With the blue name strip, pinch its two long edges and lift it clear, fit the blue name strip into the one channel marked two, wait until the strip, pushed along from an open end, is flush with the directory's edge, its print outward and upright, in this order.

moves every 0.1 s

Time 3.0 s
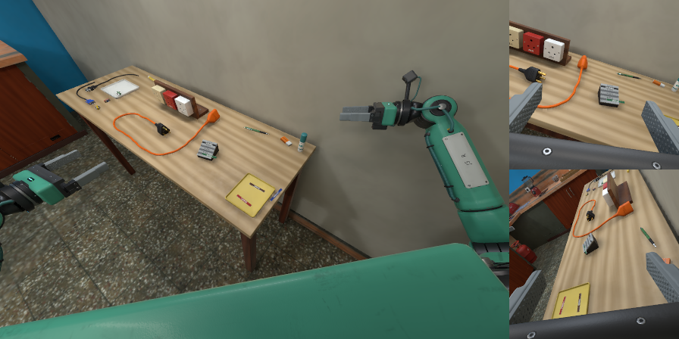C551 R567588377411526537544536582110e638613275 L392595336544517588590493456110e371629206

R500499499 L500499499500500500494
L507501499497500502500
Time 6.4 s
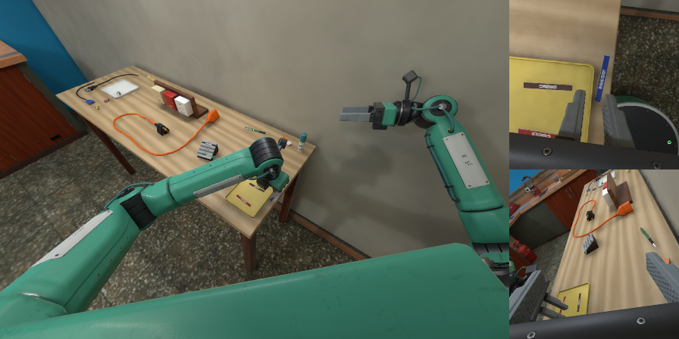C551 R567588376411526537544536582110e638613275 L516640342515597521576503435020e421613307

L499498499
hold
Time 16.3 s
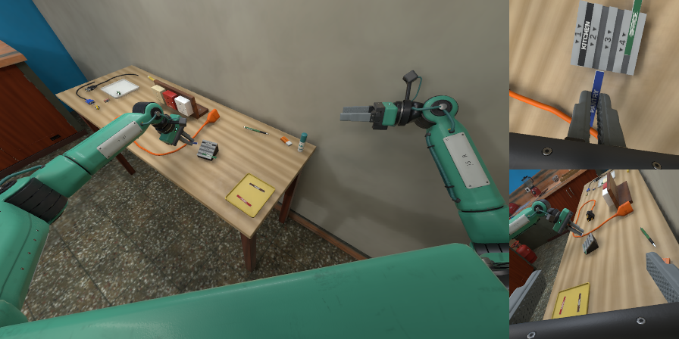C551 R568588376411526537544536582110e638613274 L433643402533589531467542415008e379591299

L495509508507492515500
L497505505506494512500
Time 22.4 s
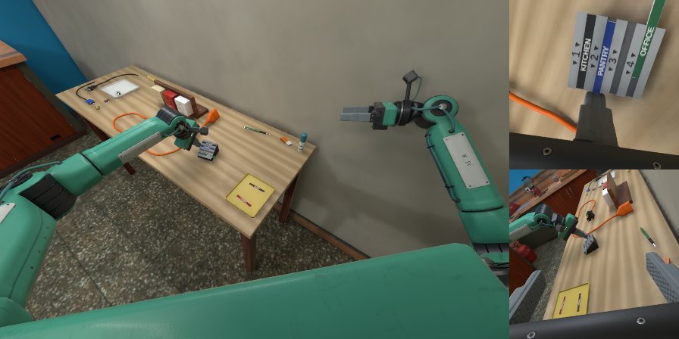C551 R567588376411526537544536582110e638613274 L439647403513591541468542415000e382591302

hold
L500499499
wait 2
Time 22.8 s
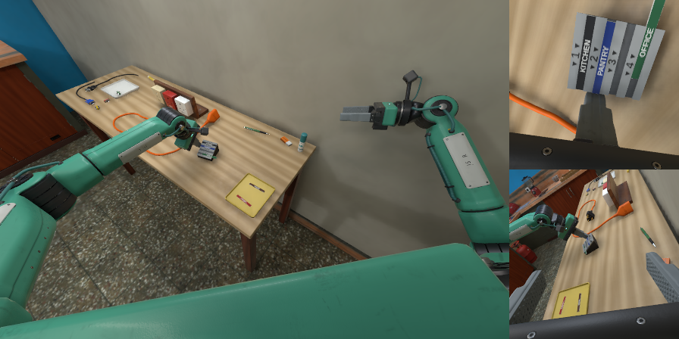C551 R567588376411526537544536582110e638613274 L439647403513591541468542415000e382591302

hold
L500499498
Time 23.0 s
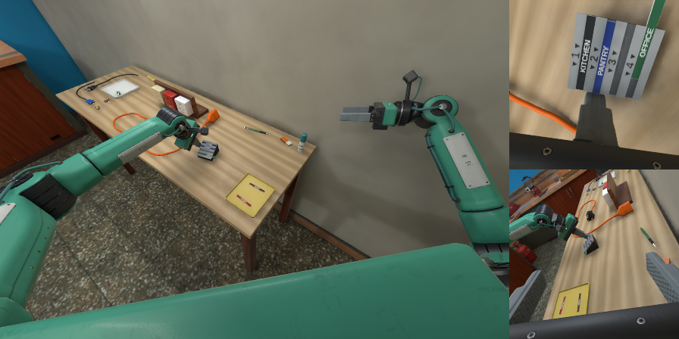C551 R567588376411526537544536582110e638613274 L439647403513591541468542415000e382591302

L501499498
hold
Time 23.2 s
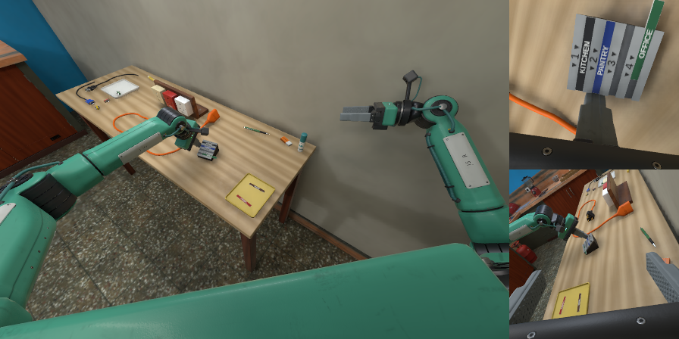C551 R568588376411526537544536582110e638613274 L440647403513591541468542415000e382591302

hold
hold
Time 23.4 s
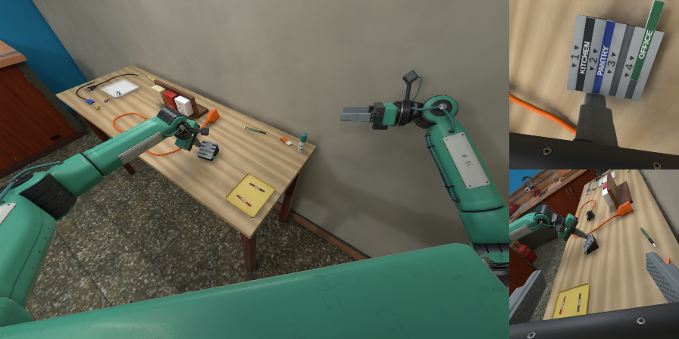C551 R568588376411526537544536582110e638613274 L440647403513591541468542415000e382591302

hold
hold
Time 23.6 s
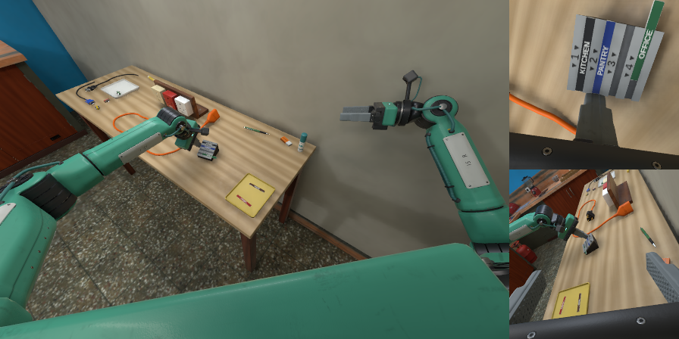C551 R568588376411526537544536582110e638613274 L440647403513591541468542415000e382591302

L497497499500501499500
L495493498499502497540
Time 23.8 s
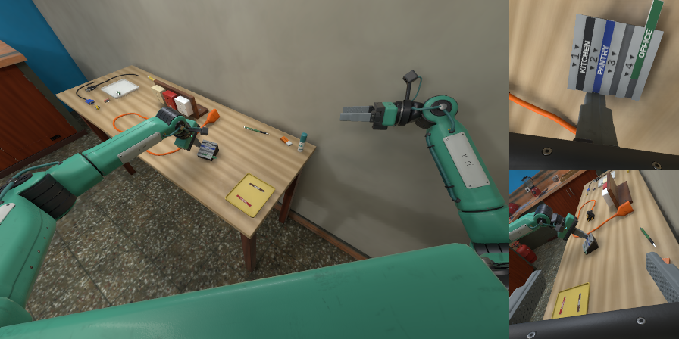C551 R567588376411526537544536582110e638613274 L439647403514591540468542415000e382591302

L493487495497504492540
L492481492495507487540
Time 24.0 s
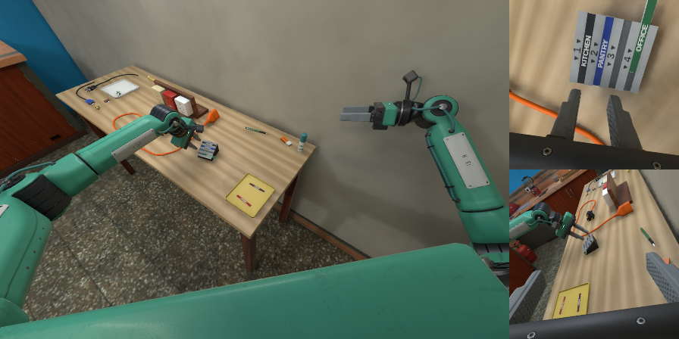C551 R567588376411526537544537582110e638613274 L438644402521590537468542415041e380590300

L492473489494508484525
L492468487494508484500
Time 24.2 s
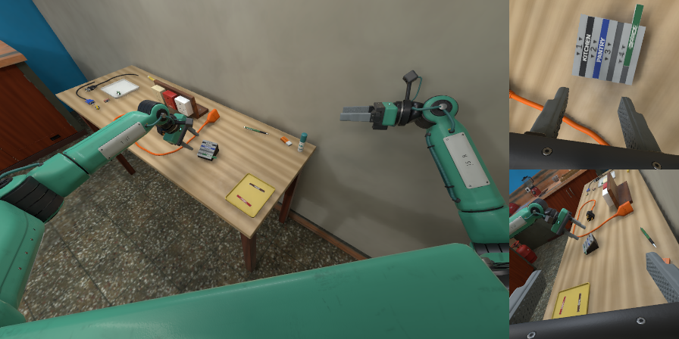C551 R568588376411526537544536582110e638613274 L437638399534589531467542415055e377589298

L494469487495507486500
L495475489497505490500
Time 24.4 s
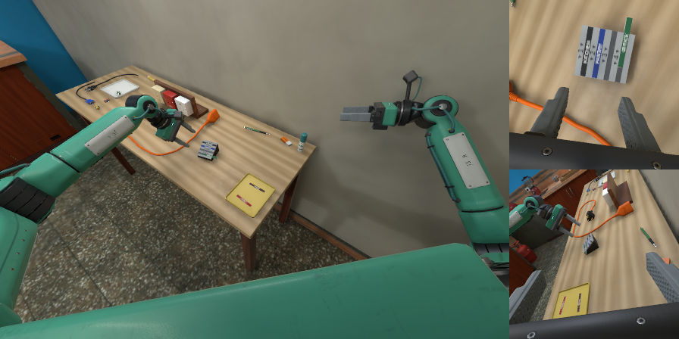C551 R568588376411526537544536582110e638613274 L435632397543586526467542415055e375588297

L498486493499503494500
L499494497
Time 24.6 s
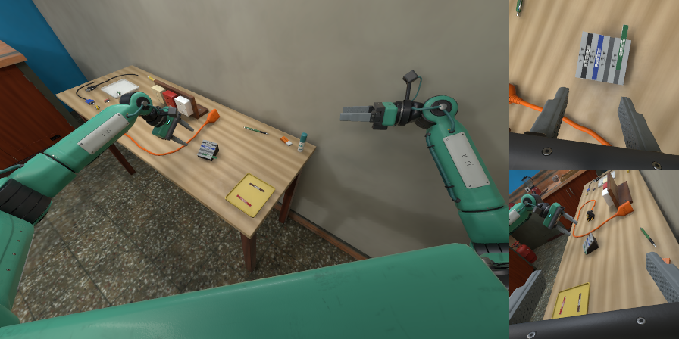C551 R568588376411526537544536582110e638613275 L435630396546585525467543416055e373588296

L499499499
hold
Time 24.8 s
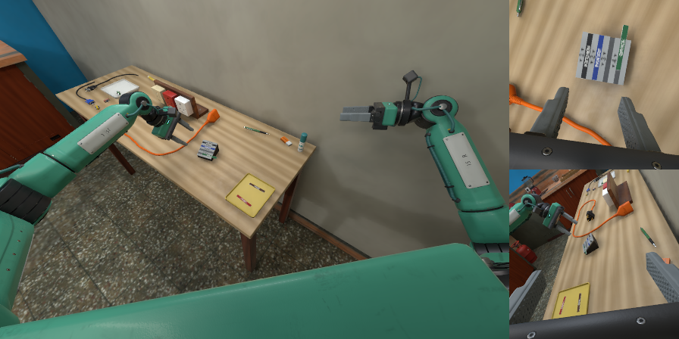C551 R567588376411526537544536582110e638613274 L435630396546585525467543416055e373588296

hold
hold
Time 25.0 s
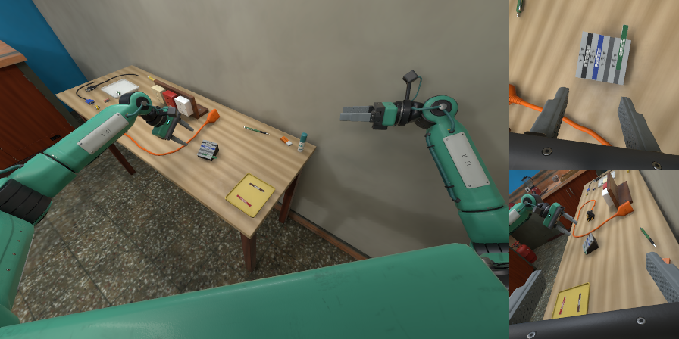C551 R568588376411526537544536582110e638613274 L435630396546585525467543416055e373588296

hold
hold
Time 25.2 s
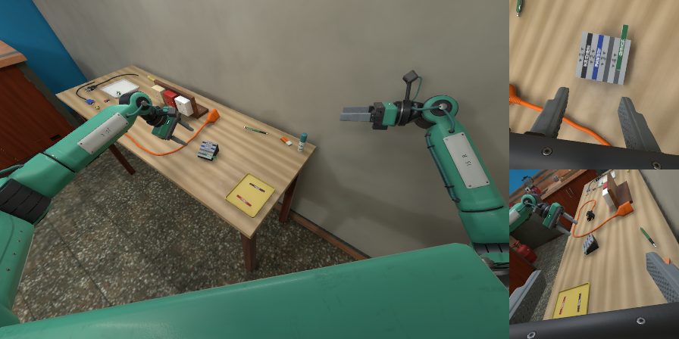C551 R568588376411526537544536582110e638613274 L435630396546585525467543416055e373588296

hold
hold
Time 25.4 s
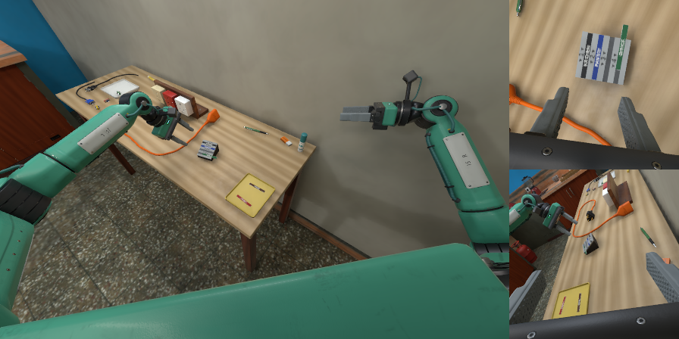C551 R568588376411526537544536582110e638613274 L435630396546585525467543416055e373588296

hold
hold
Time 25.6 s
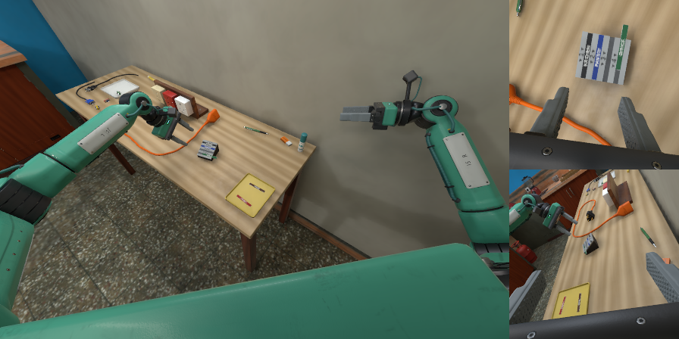C551 R568588376411526537544536582110e638613274 L435630396546585525467543416055e373588296

hold
hold
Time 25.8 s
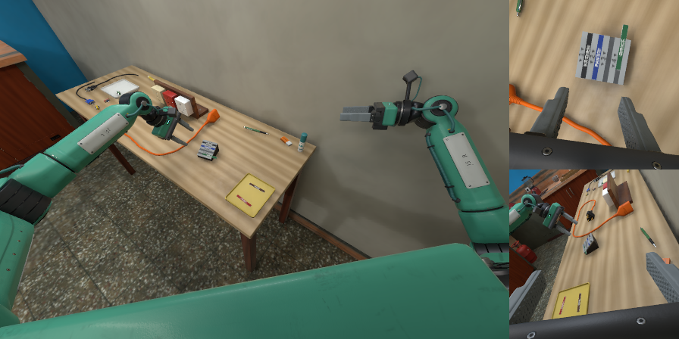C551 R568588376411526537544536582110e638613274 L435630396546585525467543416055e373588296

hold
hold
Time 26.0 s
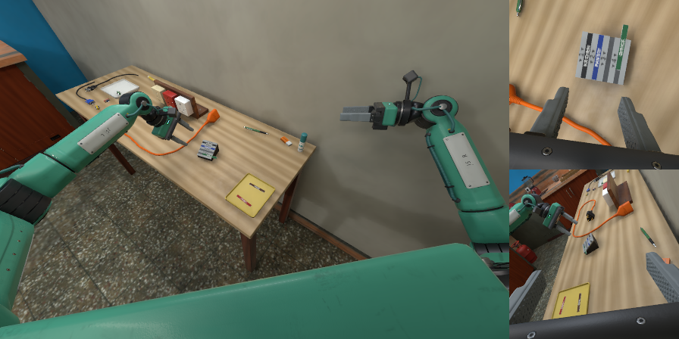C551 R568588376411526537544536582110e638613274 L435630396546585525467543416055e373588296

hold
hold
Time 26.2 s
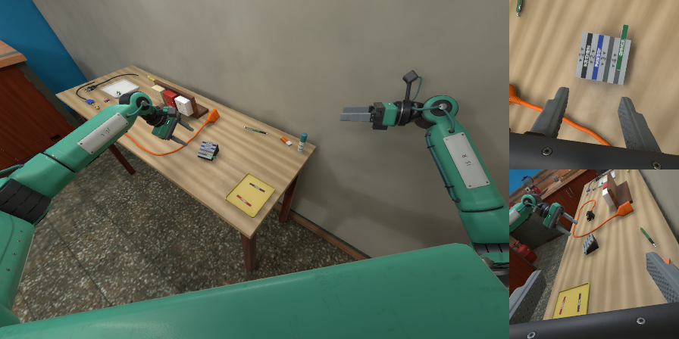C551 R568588376411526537544536582110e638613274 L435630396546585525467543416055e373588296

done
